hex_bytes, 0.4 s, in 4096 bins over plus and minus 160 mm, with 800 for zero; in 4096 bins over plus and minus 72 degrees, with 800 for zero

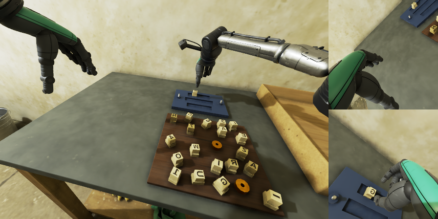R 175 239 571, 2 100 1, 21 -1 98, 20, tips 15 22 125, 15 71 126, 7 43 74, -10 40 66, -22 39 60. L -208 131 289, 0 100 0, -32 -1 -95, 96, tips 15 12 123, 21 -106 124, 4 -106 125, -13 -107 122, -28 -104 102. Base. Head -10 14. Camera 327, 4 58 81, 100 -7 0

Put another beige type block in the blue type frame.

800800800800800800CA88008008008008008008008008008008008008008008007FB7FD8038008008000008008008008008008008008008008008008008008008006DC682818800800
